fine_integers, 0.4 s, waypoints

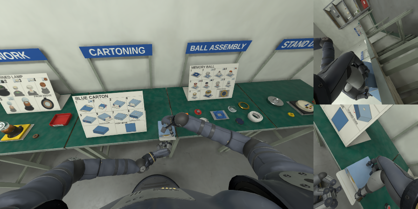R 453 -112 56, -12 -6 -99, 88 45 -13, 68, tips 15 -12 123, 16 97 126, 6 43 75, -10 40 66, -21 39 60. L 384 -101 17, 92 -38 -13, 38 92 -5, 0, tips 21 -44 80, 18 -47 124, 6 -43 75, -10 -40 66, -22 -39 60. Base. Head -6 50. Camera 125 -8 713, 64 -7 -77, -10 -99 0
45261,-11239,5583,-15999,-26176,1718,6757,1506,-1225,12299,1580,9741,12564,611,4324,7451,-971,3998,6606,-2140,3901,5972,38351,-10132,1689,2963,16855,-3301,0,2098,-4404,8020,1763,-4658,12414,623,-4346,7472,-1016,-3991,6601,-2246,-3919,5963,0,0,0,-1035,8732

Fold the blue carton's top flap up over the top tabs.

44953,-11426,4903,-15879,-26045,2105,6444,1494,-1233,12313,1717,9110,12693,568,4337,7442,-986,4026,6564,-2088,3940,5953,39345,-9785,2931,2658,17299,-3224,0,2148,-4496,8046,1721,-4812,12495,617,-4332,7504,-1011,-3971,6774,-2245,-3920,5956,-11,0,10,-1031,8727
